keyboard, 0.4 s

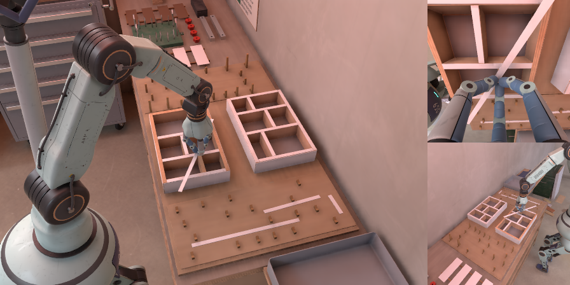R -53 969 905, 1 100 0, 96 -1 -29, 1, tips 0 -10 147, 6 5 146, -6 5 146. Base. Camera 1079, 0 72 70, 100 0 0

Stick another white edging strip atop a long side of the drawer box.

> a69 f4 w32 q16 x1
